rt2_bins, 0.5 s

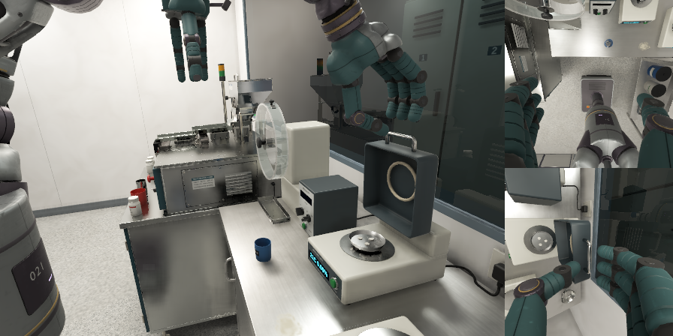R 1077 -154 429, 54 2 -84, 84 3 54, 34, tips 0 -33 232, 37 30 235, 0 30 235, -37 30 235. L 638 135 567, 0 0 -100, 0 -100 0, 202, tips 0 120 232, 37 -117 234, 0 -117 234, -37 -117 234. Camera 601 -747 543, 20 93 -30, 97 -23 -6

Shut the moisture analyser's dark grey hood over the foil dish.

0 146 128 100 128 128 128 231 128 133 128 128 122 128 128 122 128 128 122 128 128 128 128 128 128 128 0 128 128 128 128 128 128 128 128 128 128 128 128
